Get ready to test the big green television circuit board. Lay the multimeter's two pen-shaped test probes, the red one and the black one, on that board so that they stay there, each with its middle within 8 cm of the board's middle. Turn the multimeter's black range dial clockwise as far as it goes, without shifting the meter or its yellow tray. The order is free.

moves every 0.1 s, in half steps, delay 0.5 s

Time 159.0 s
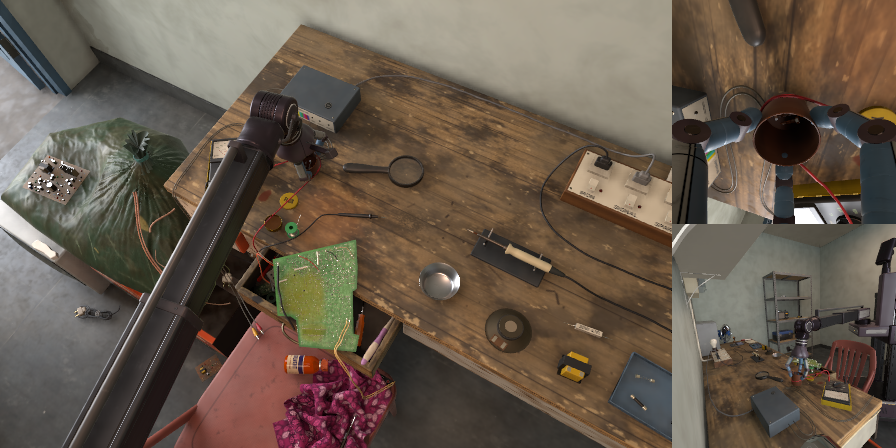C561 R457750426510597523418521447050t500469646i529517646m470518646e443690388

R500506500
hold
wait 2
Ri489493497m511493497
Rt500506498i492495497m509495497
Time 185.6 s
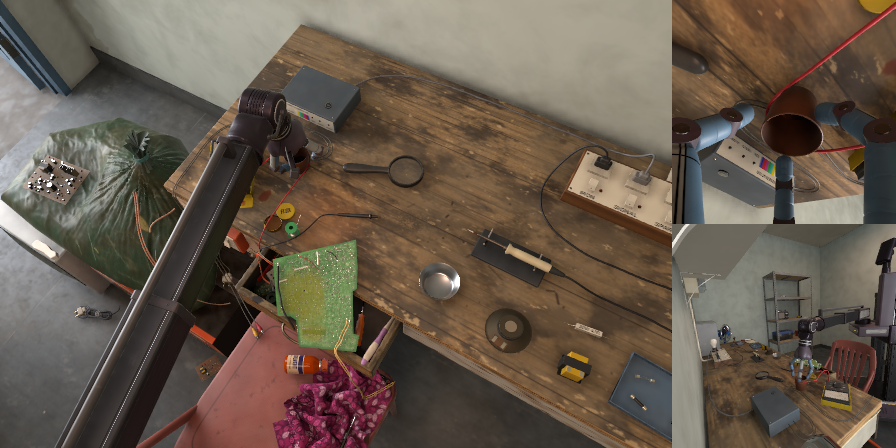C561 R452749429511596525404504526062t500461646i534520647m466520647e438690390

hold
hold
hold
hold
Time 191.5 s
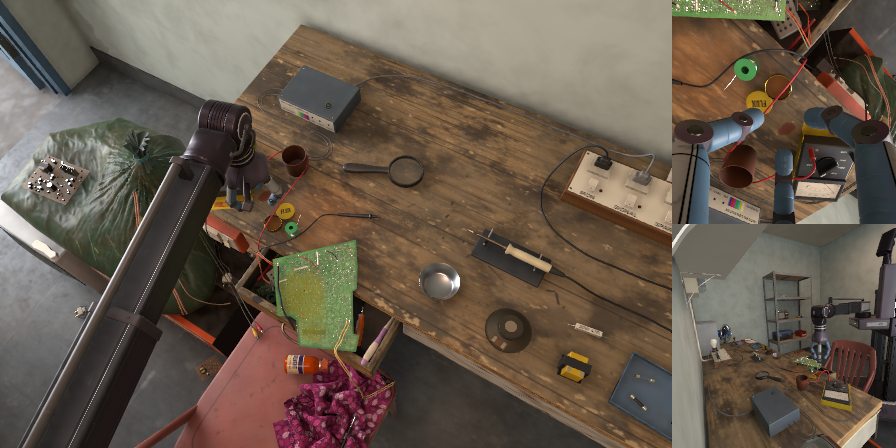C561 R435736394500600500408500539041t500472647i525514647m475514647e427674370

R493500491500602500500t500504499i495497498m505497498
R492498489500602500500t500499500i501501500m499500500
R492498489500604500500t500502500i498499500m502499500
R495498491500604500500t500504498i495497498m505497498
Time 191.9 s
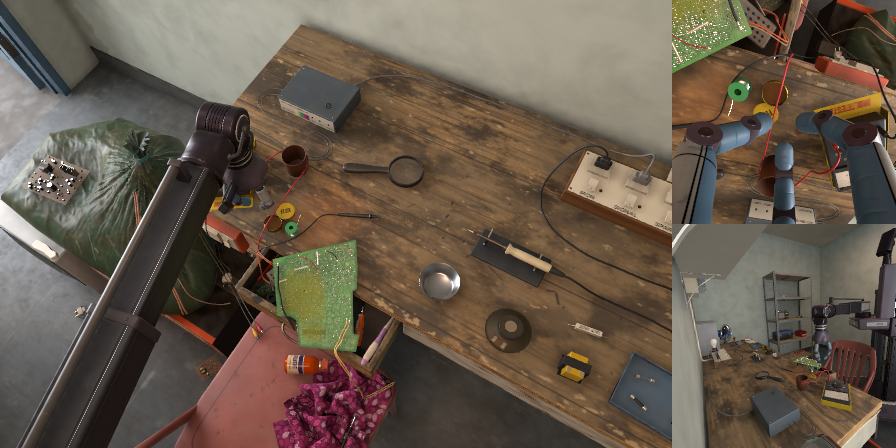C561 R434735393500600500436500577023t500480646i517510645m483510645e427674369

R495500491500602500500t500498501i502501501m498501501
R495500491500602500500t500501500i499499500m502499500
R493500491500602500500t500498502i503502502m497502502
R493500491500596500500t500501500i499499500m501499500
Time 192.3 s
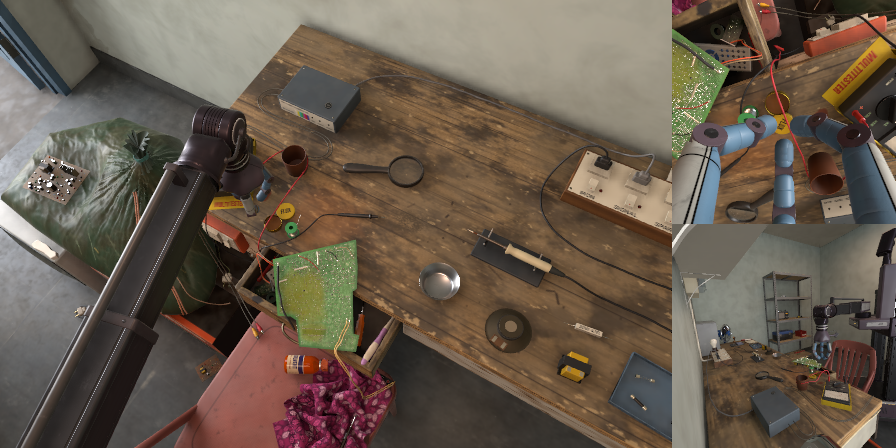C561 R433735391500600500491500600017t500483645i514508645m486508645e425674368

R493500493500586500500t500499501i501501501m499501501
R495500493500568500500
R497500494500548500500m499501501
R500500498500528500500
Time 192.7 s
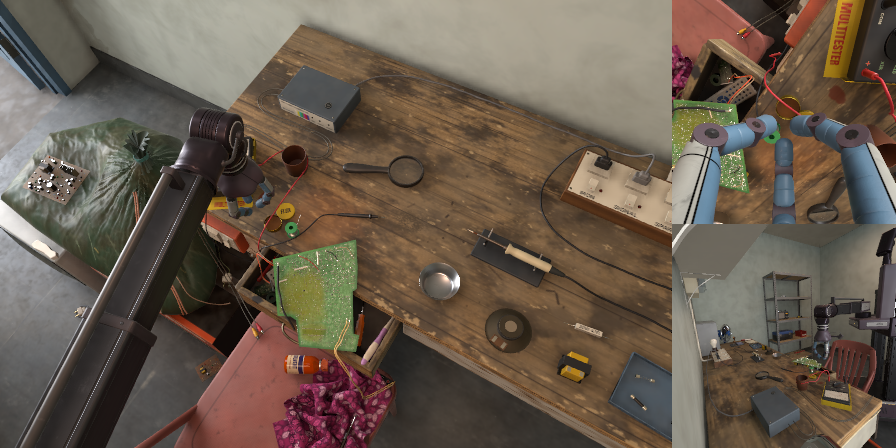C561 R432735389500600500549500587014t500484646i513507645m487507645e424674366

R500500500
hold
hold
hold
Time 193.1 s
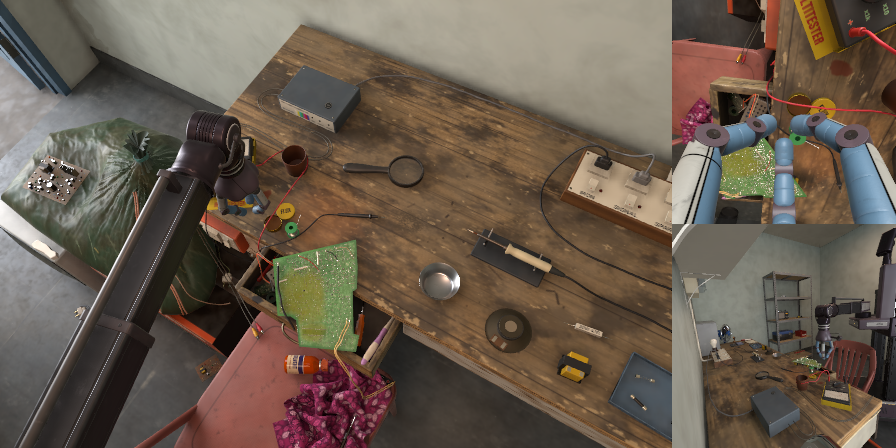C561 R430735388500600500584500554016t500484646i513508646m486508646e423674365

R502500498498498500500
R501500496496498503500
R503500494491496505500
R505500493489496508500
R505498493487496510500
R505498493489496508500
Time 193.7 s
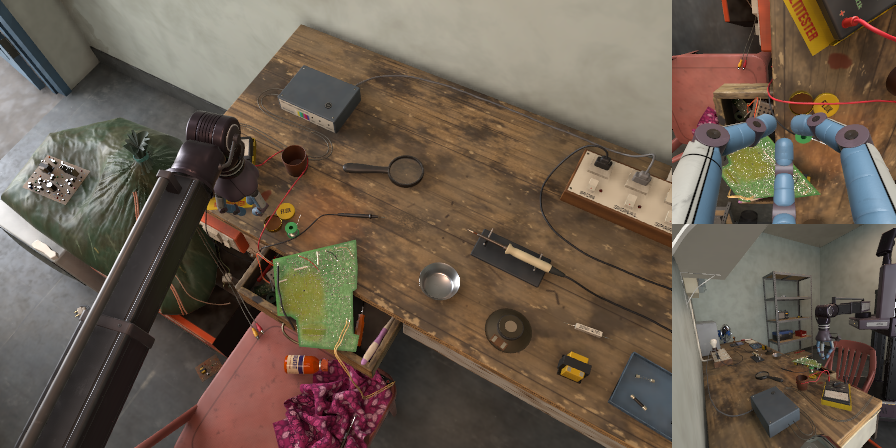C561 R430735388500600500588500547016t500483647i514508646m486508646e423674364

R503496494491496507500
R501498496493498505500
hold
hold
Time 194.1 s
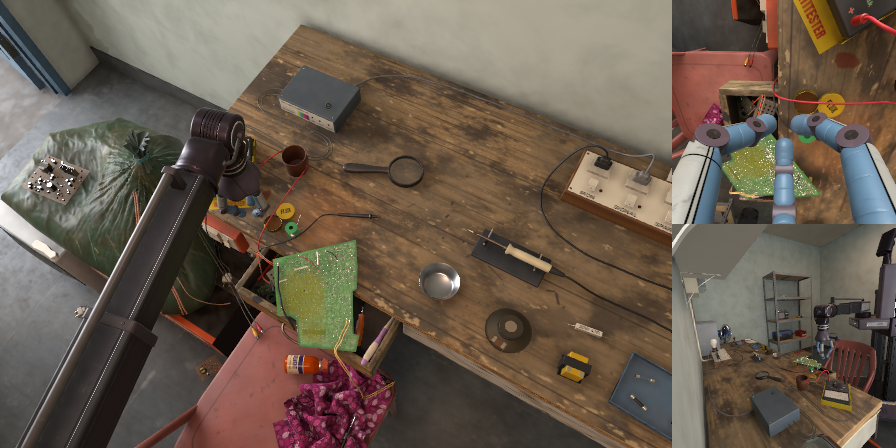C561 R431735387497600495587505548016t500483647i514508646m486508646e425674366

hold
hold
R500508500e498508500
R500524500e498524500
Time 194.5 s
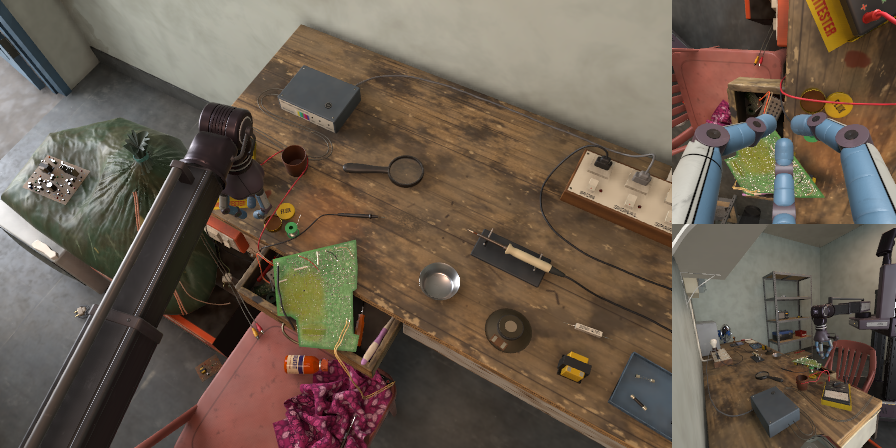C561 R431735386493599489586511549016t500483647i514508646m486508646e428674368

R500544500e498540498
R500560500e498552498
R500570500e497558496
R500570500e497558496
R500568500e498556498
R500558500e500556502
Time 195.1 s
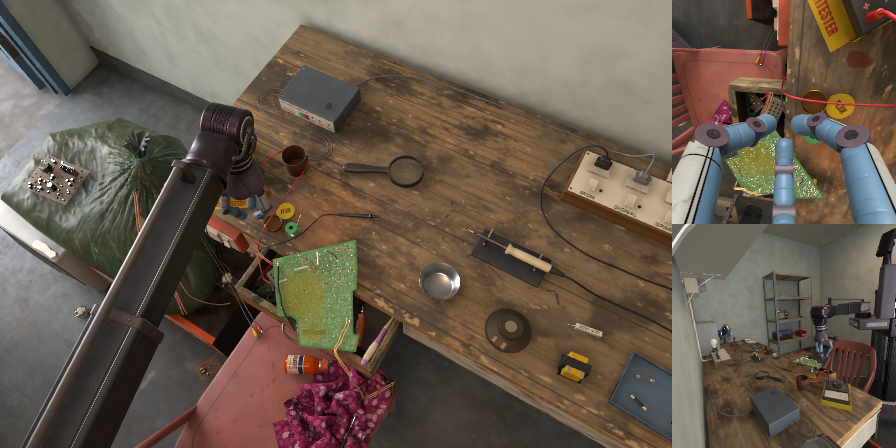C561 R431736386493599489586512549016t500483647i514508646m486508646e428675369

R500540500e500542502
hold
hold
hold
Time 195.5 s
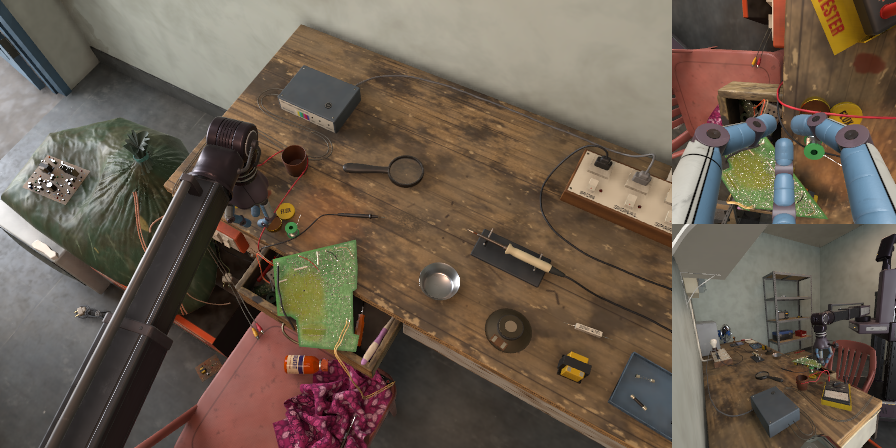C561 R431746386493599489586511549016t500483647i514508646m486508646e428685369

R500502500
R500514500e500514498
R500528498e500528498
R500538500e500538498
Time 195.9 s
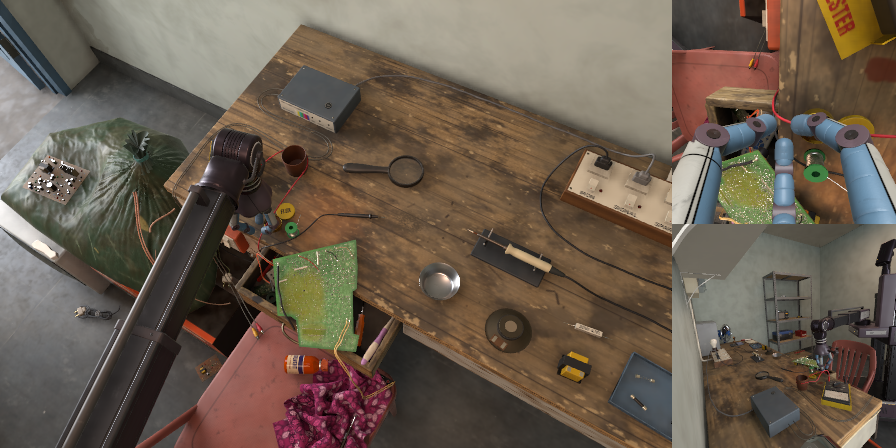C561 R431754386493599489586512549016t500483647i514508646m486508646e428692369

R500536500e500536500
hold
hold
hold
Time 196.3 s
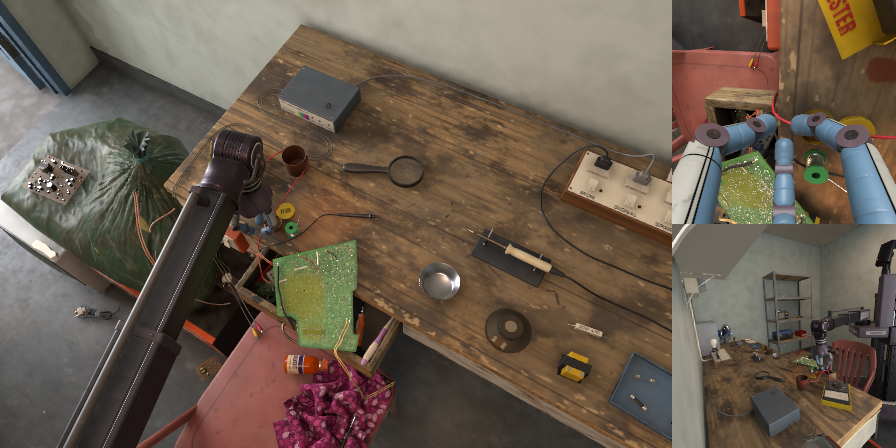C561 R431754386493599489586512549016t500483647i514508646m486508646e428693369

hold
hold
hold
hold
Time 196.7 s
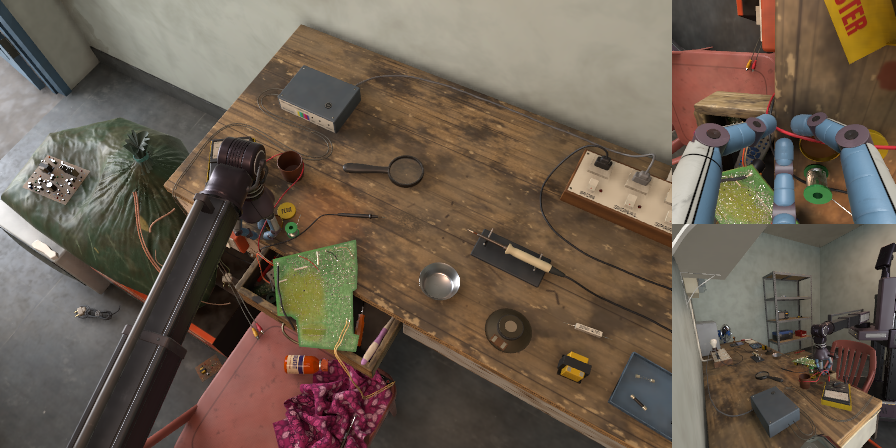C561 R431760386493599489586512549016t500483647i514508646m486508646e428699369

hold
hold
hold
hold
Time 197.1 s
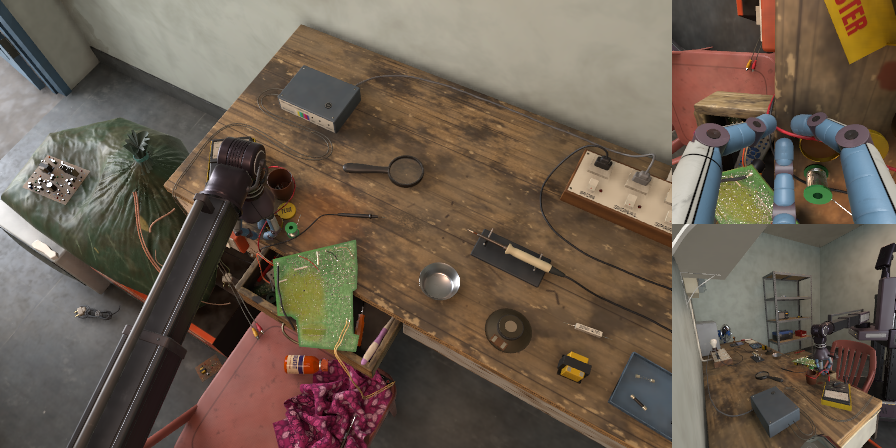C561 R431760386493599489586512549016t500483647i514508646m486508646e428699369

hold
hold
hold
hold
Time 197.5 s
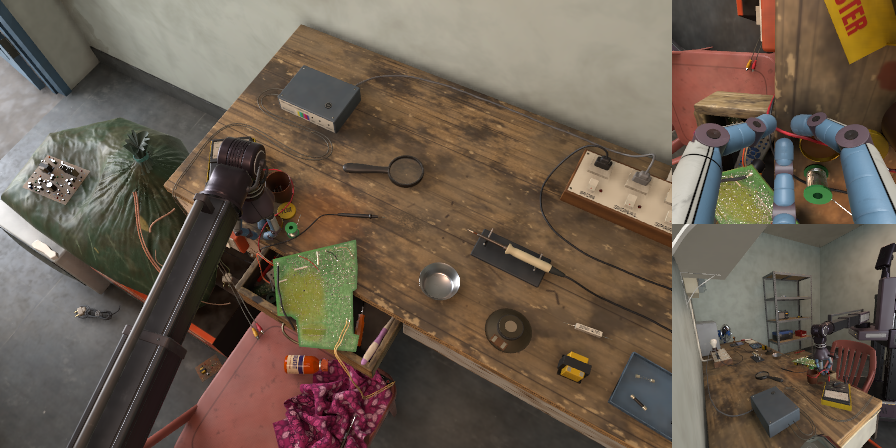C561 R431760386493599489586512549016t500483647i514508646m486508646e428699369

hold
R502500500
R502500502502500500500
R502500502502500498500
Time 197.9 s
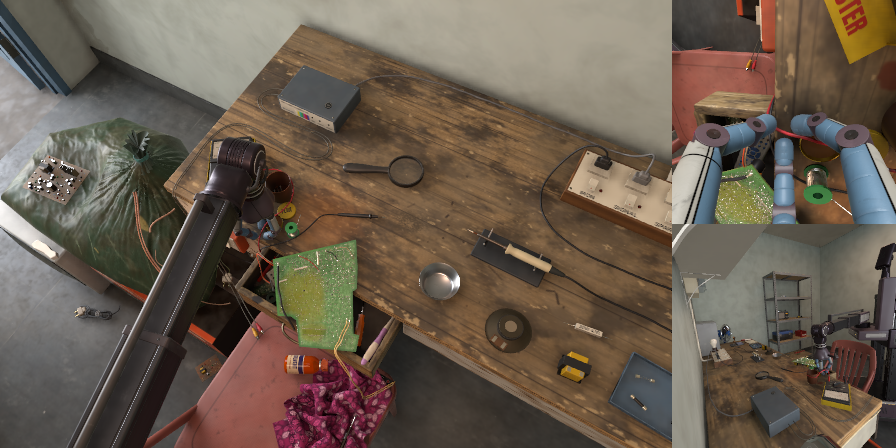C561 R431760386493599489586512549016t500483647i514508646m486508646e428699369

R503500504
R503500504502500498500
hold
hold
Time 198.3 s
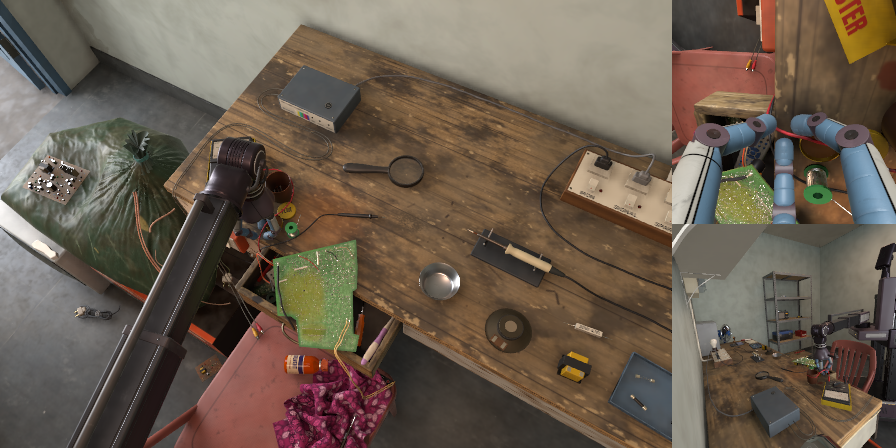C561 R431760386493599489586512549016t500483647i514508646m486508646e428699369

hold
hold
Rt500503500i499499500m502499500
Rt500505500i497498500m504497500
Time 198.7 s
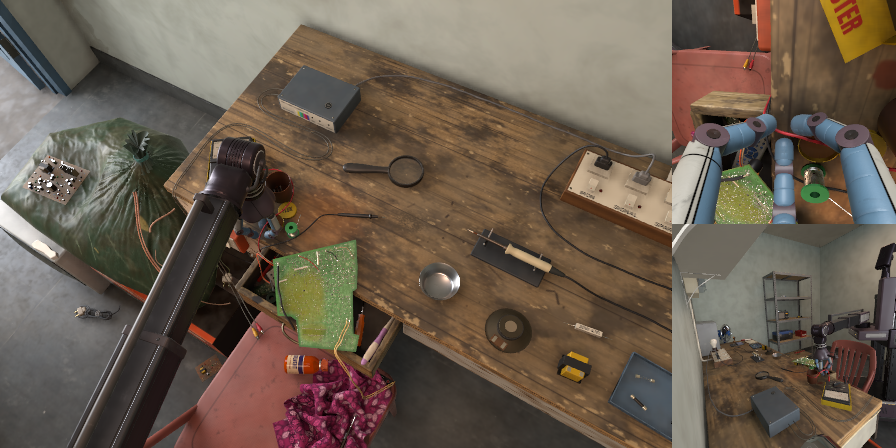C561 R432760387494599490586510549016t500483647i514508646m486508646e428699369

Rt500505500
Rt500505500i497498500m504497500
Rt500505500i496498500m504498500
Rt500505500m505498500
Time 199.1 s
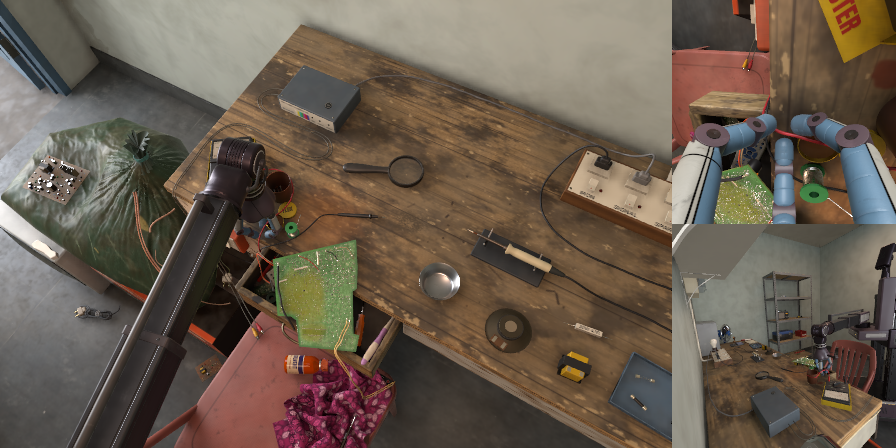C561 R432760387494599490586510549016t500484647i514508646m486508646e428699369

Rt500506500i496498501m505497500
Rt500507499i495497500m506497499
Rt500508499m507496499
Rt500504498m503498498
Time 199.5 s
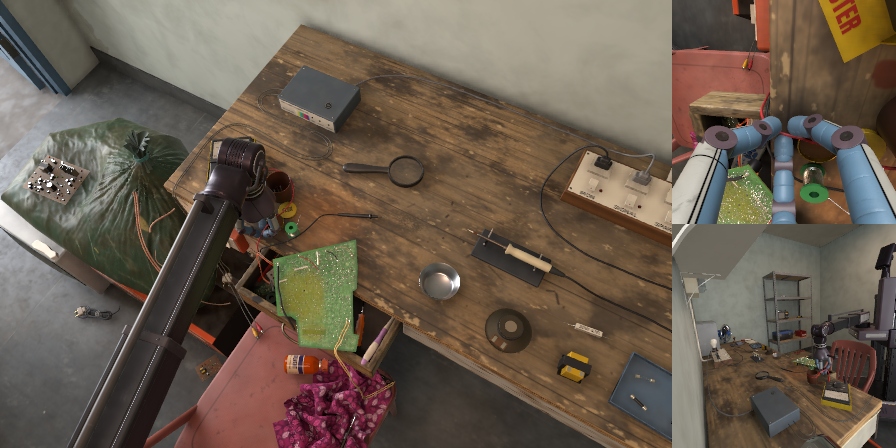C561 R432760387494599490586510549007t500489647i511506646m490505647e428699369

Rt500508496i493496496m508495495
Rt500512493i488493493m513492492
Rt500513494
Ri489494494
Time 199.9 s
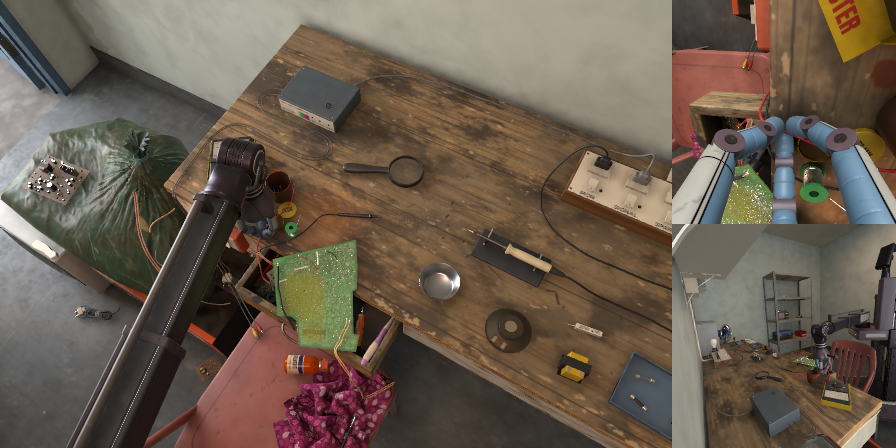C561 R432760387494599490586510549003t500492649i509505648m492505649e428699369

hold
R500500500
hold
hold
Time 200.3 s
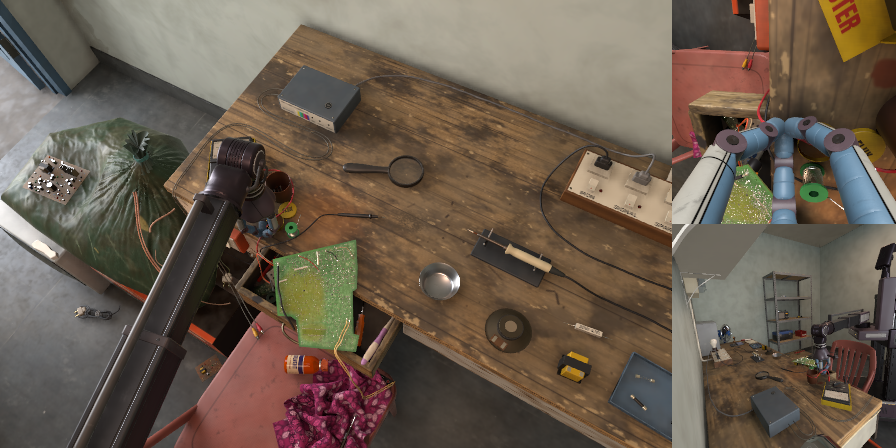C561 R432760387494599490586510549000t500493648i507504647m492505648e428699369

hold
R500496500
R500486500e500484500
R500472500e500472500
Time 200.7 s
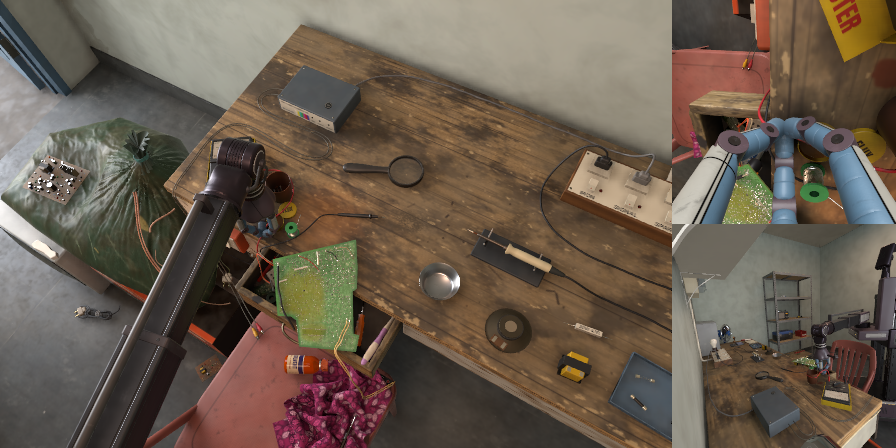C561 R432760387494599490586510549000t500494648i507503647m492505648e428699369

R500466500e500468500
R500474500e500476500
R500488500
hold
hold
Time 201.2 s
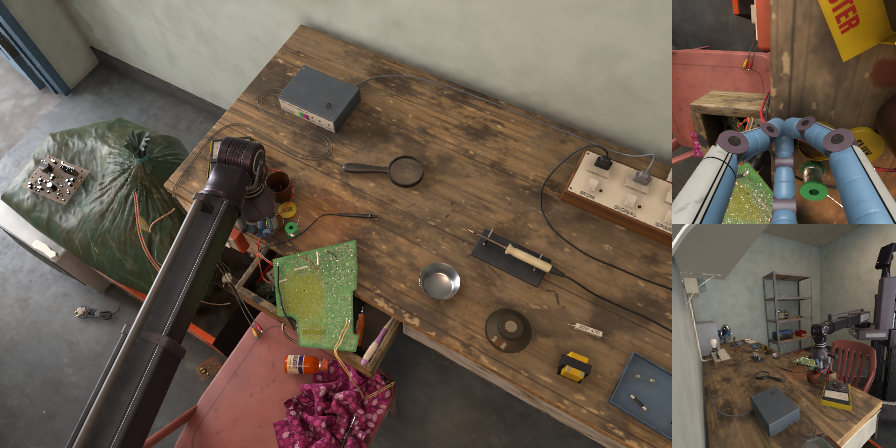C561 R432759387494599490586510549000t500494648i507503647m492505648e428698369

hold
hold
hold
hold
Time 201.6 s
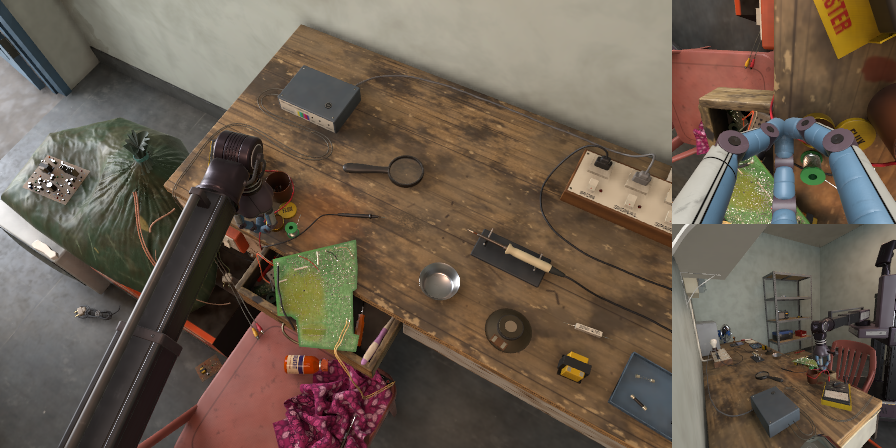C561 R432755387494599490586510549000t500494648i507503647m492505648e428694369

R500508500e500508500
R500518500e500518500
R500524500e500526500
R500518500e500520500
